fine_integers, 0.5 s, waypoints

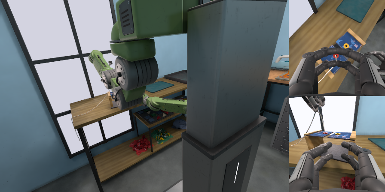R 598 8 889, 99 16 -4, 16 -99 0, 22, tips 18 -19 147, 18 19 146, -18 19 146, -18 -19 146. L 733 98 1013, 32 -48 -82, -82 -57 1, 0, tips 18 5 132, 18 -5 132, -18 -7 132, -18 5 132. Base. Camera -326 384 1290, 83 -42 -38, -49 -87 -11
59775,832,88851,-21800,-1787,-20937,2224,1843,-1918,14686,1842,1905,14647,-1842,1905,14646,-1842,-1910,14649,73277,9807,101303,24346,-12792,7672,0,1842,511,13173,1842,-539,13199,-1842,-663,13179,-1842,543,13193,0,0,0

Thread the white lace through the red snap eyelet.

59764,808,88818,-21802,-1789,-20937,2244,1843,-1889,14707,1842,1934,14655,-1842,1934,14655,-1842,-1937,14657,73233,9807,99070,24343,-12799,7669,0,1842,-376,12581,1842,790,12328,-1842,613,12381,-1842,-729,12384,0,0,1
